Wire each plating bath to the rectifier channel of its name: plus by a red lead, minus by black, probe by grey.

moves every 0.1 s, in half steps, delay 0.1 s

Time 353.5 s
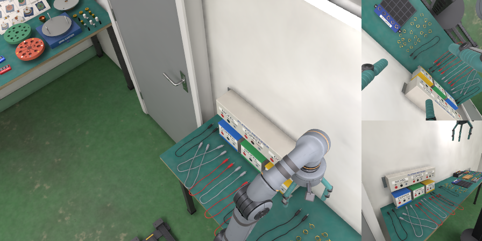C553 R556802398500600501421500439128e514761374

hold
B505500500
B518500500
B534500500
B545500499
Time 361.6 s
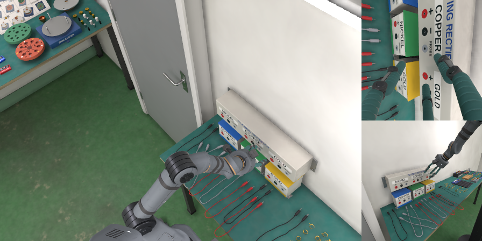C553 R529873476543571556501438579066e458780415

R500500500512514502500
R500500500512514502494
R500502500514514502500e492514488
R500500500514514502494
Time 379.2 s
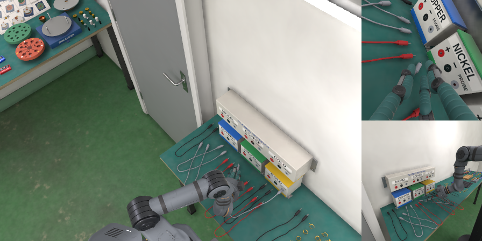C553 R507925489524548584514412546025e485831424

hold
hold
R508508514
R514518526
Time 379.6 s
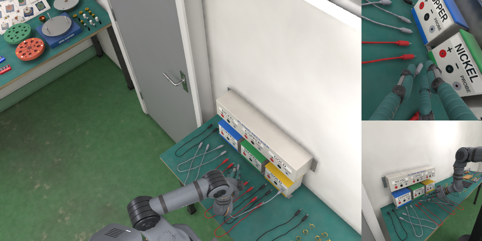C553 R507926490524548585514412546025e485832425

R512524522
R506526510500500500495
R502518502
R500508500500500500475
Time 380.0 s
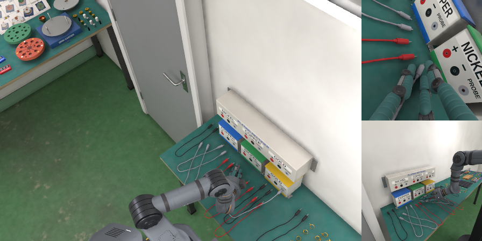C553 R509931493524548585514412546020e485837427

R500504502
R500502504
R500502504
hold
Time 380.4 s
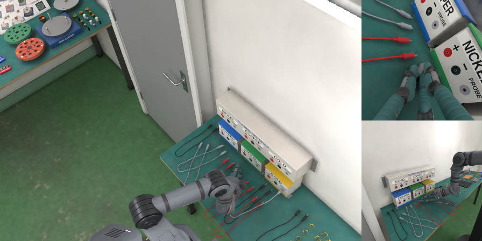C553 R509931493524548585514412546015e485837427

hold
hold
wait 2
R498482500
R498460498
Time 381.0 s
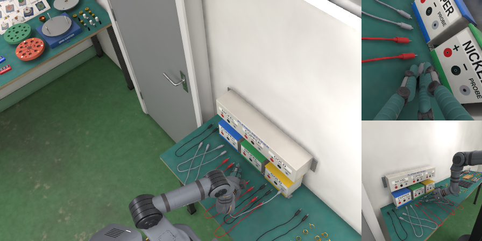C553 R509931493523548585514412546015e485835427

R500434496500504500500
R500416496500508500500
R502404498500516500500
R506396496500524500500
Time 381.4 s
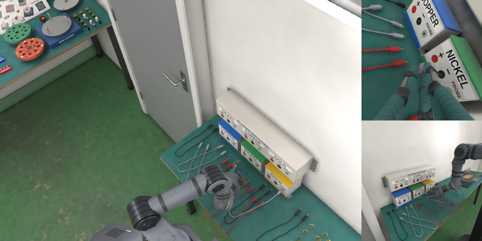C553 R509915493527548583517413546015e480818427

R516396484500528498500
R528402470500532498500
R542418454500536500500
R551434440500538500500
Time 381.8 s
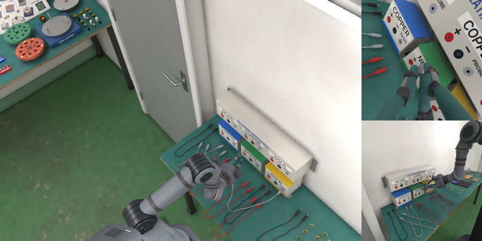C553 R513893488545549575526413541015e470797426

R561452427500536500500
R567464417500536500500
R571476413500532500500
R571484413500524500500
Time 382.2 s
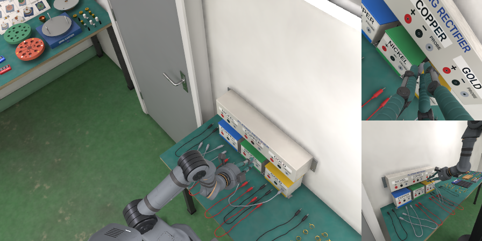C553 R524884474561549562535413534015e468790422

R571494419500514500500
R573500429500508500500e550498458
R570502447
R560506469
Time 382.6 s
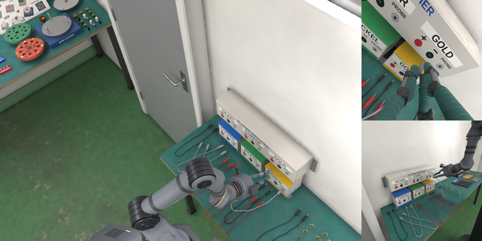C553 R542882454569549553540413529015e479789411

R544506486
R530506500
R516504504
hold
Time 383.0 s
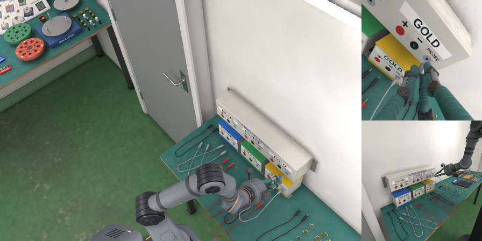C553 R551883452569549554539413529015e483791410

hold
hold
hold
hold
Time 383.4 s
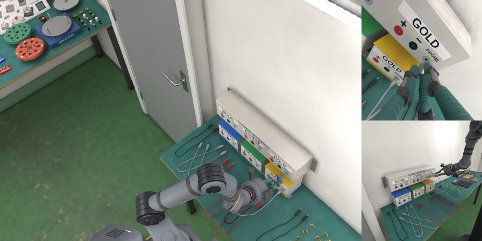C553 R551883452569549554539413529015e483791410

R502500502500500498500
R506498504
R508498506
R510500508
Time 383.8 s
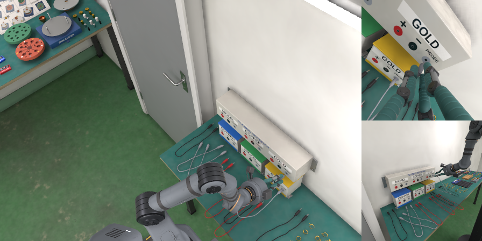C553 R552883453569548554539412529015e484791411

R510500508
R508500506
R508500506502500498500
R510498508
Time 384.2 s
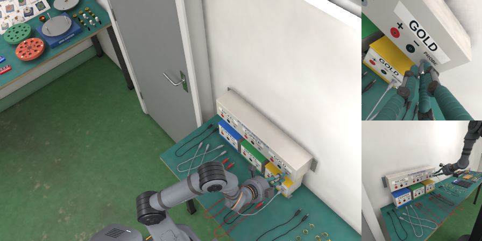C553 R554883454569548554539412529015e484791411

R512498508502500496500
R514496510
R516496512502500496500
R518496514
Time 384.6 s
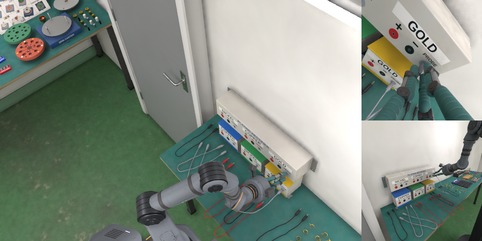C553 R555883455570547554538412528015e485792412

R518494514504500496500
R522494516504500494500
R526494518
R504504504500500500500
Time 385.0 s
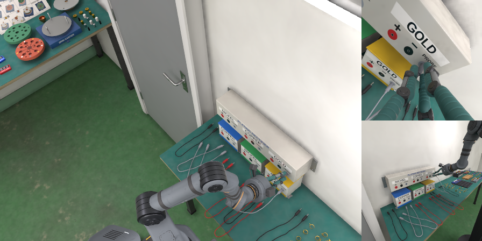C553 R556883455570547554537412528015e485793413

hold
hold
R504504504500500500500
hold
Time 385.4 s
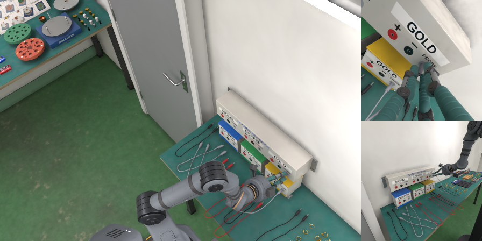C553 R556883455570547554538412528015e485793412

hold
R502504502
R500504500
hold
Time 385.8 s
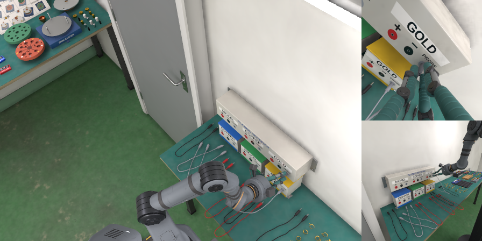C553 R556883455570547554538412528015e485793412

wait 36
R500502500
hold
hold
hold
hold
hold
hold
hold
hold
hold
hold
hold
hold
hold
hold
hold
hold
hold
hold
hold
hold
hold
hold
hold
hold
hold
hold
hold
hold
hold
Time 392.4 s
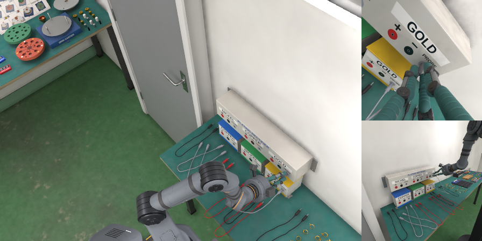C553 R556883455570547554537412528015e485793412

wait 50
R500502500500500500510
hold
hold
hold
